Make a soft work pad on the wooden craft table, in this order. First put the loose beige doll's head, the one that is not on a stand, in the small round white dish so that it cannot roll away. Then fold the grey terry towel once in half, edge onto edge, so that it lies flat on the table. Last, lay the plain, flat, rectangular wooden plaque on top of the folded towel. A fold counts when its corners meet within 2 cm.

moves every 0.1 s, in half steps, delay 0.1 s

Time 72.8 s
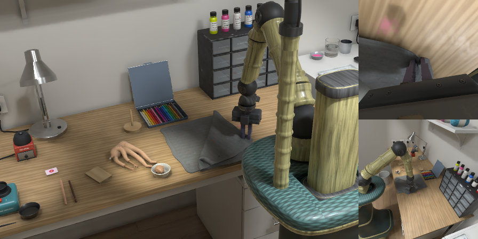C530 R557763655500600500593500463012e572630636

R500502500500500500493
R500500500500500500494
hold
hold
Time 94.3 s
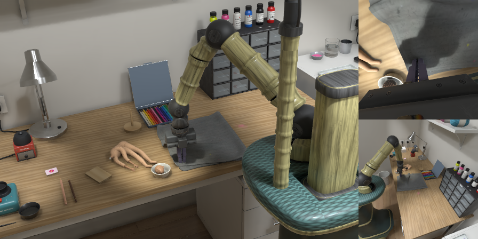C530 R490763619500600500598500518004e528635614

R503500489500496500500
R502500485500496500500
R502500480500494500500
R503500477500492500500
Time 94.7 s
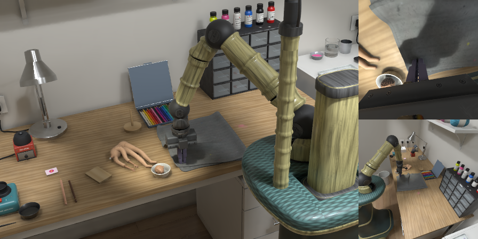C530 R491763617500600500598500520004e527635612

R505500476500494500500
R504500479500494500500
R501500483
R502500487500496500500
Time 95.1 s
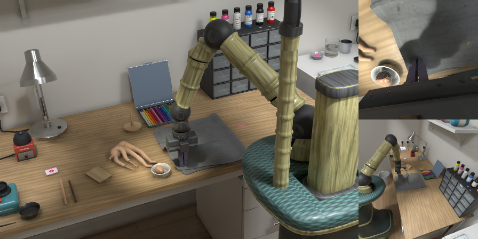C530 R491763612500600500597500525004e526634609

hold
hold
hold
R500484500
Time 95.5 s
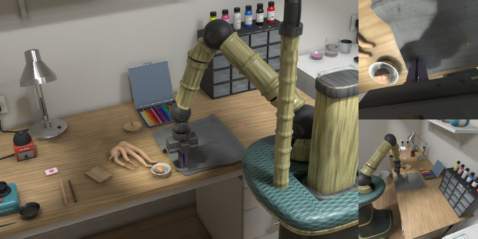C530 R491763611500600500596500527004e525633608

R500468500
R502462499
R502466499
R500480500
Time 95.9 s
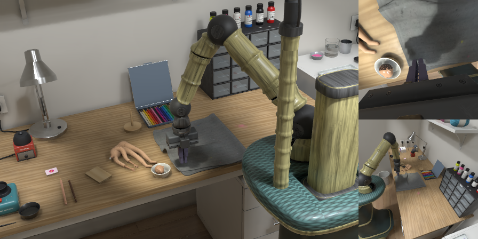C530 R491756611500600500596500527004e529630608

hold
hold
R495502496500494500506
R491504493500488500517
